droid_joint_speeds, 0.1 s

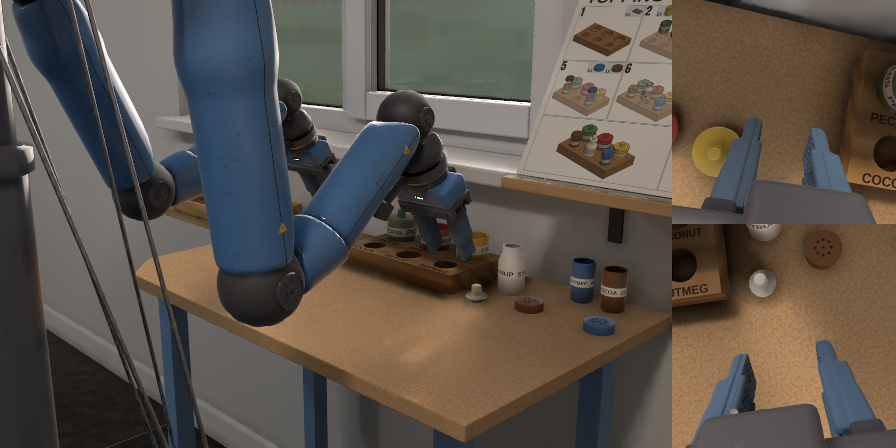R joints -7 0 126 -3 -98 4, 496 -178 120, 47 1 -88, 2 -100 0, 48. L joints 2 17 102 1 -90 -1, 624 229 111, 47 0 -88, 0 -100 0, 34. Torso joints 620. Base. Camera -406 -889 447, 66 70 -25, 73 -69 -1

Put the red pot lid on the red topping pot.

[0.01, 0.00, 0.00, 0.00, 0.00, 0.00, 0.49, 0.42, -0.10, 0.01, 0.20, 0.07, -0.38, 0.64, 0.000, 0.000, 0.000, 0.00]
